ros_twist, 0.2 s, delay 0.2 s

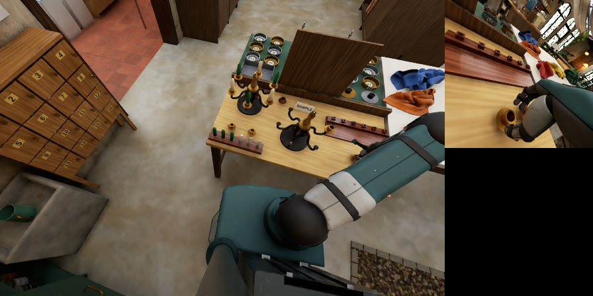R 477 -465 53, 0 0 -100, 65 -76 0, 41, tips 14 19 124, 24 75 125, 6 75 125. Base. Camera 1 183 886, 43 8 -90, 17 -98 0

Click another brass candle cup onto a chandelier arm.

twist: {linear: {x: 0.001, y: 0.002, z: -0.056}, angular: {x: 0.00, y: 0.00, z: 0.00}}
gripper: {position: 0.041}
thumb: {thumb_x: 0.000, thumb_y: 0.000, thumb_z: 0.000}
index: {index_x: 0.000, index_y: 0.000, index_z: 0.000}
middle: {middle_x: 0.000, middle_y: 0.000, middle_z: 0.000}
cmd_vel: {linear: {x: 0.000, y: 0.000}, angular: {z: 0.00}}
